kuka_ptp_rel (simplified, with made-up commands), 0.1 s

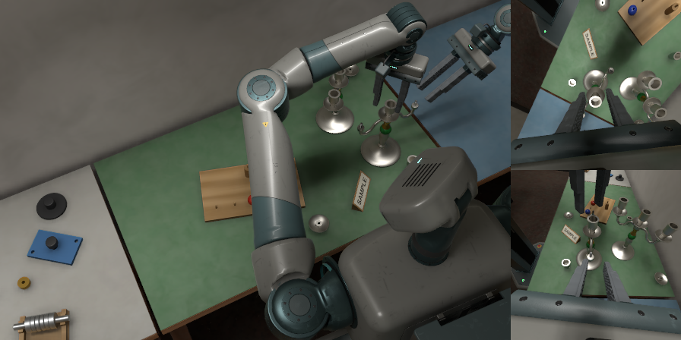R joints 96 76 -95 102 -45 70 -70, 531 -346 178, 3 73 -68, 100 -4 0, 34. L joints 103 -10 -81 79 101 -98 -136, 501 -208 231, 1 0 -100, 74 67 0, 45. Torso joints 684. Base. Camera -279 407 1388, 53 -17 -83, -38 -92 -5

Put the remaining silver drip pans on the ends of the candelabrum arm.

R: PTP_REL {A1 0.15, A2 -3.18, A3 -0.31, A4 -3.05, A5 -1.26, A6 2.42, A7 -2.40}
L: PTP_REL {A1 -0.88, A2 2.30, A3 -0.47, A4 4.63, A5 0.03, A6 0.74, A7 5.58}
